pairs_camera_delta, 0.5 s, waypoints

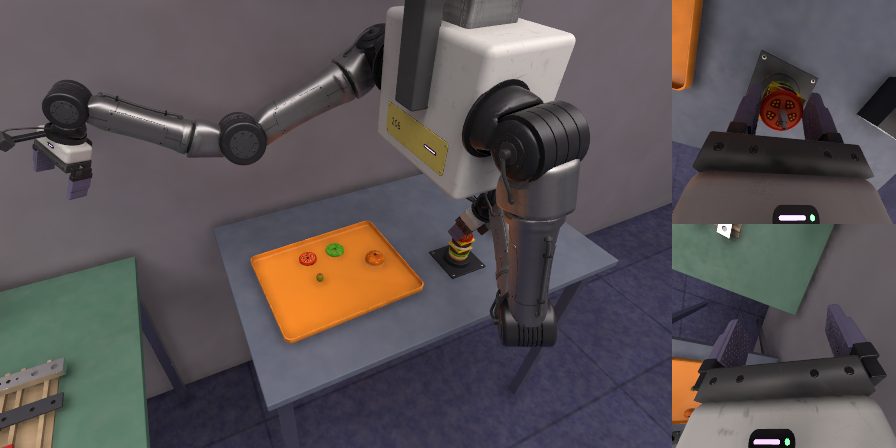R -582 -96 827, -44 75 49, -79 -58 18, 94. L 359 16 1117, -27 48 84, 78 -40 48, 52. Base. Camera 846, 0 -77 -64

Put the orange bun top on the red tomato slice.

R: position x=+1 y=+0 z=-1 | L: position x=+1 y=+1 z=-1 rotation rx=+0.0 ry=+0.3 rz=-0.6 grip=+22 | base forward=+0 left=+0 turn_left=+0.0
